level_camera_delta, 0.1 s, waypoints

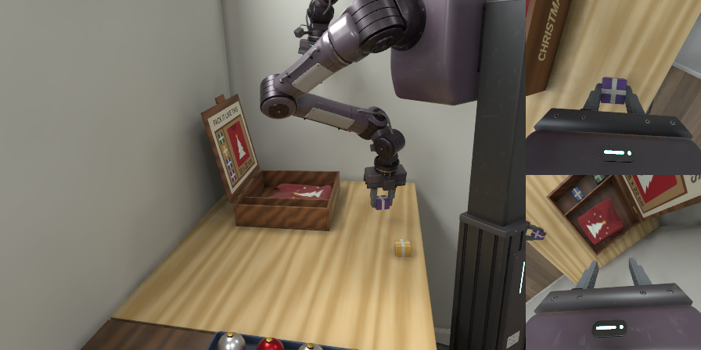R 152 182 1461, -17 98 4, -69 -15 71, 56. L 321 534 1189, -1 96 28, 100 0 5, 40. Base. Camera 604, -3 33 94, 100 8 0

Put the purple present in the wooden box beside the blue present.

R500501500 L450460500500510500497 B500500500
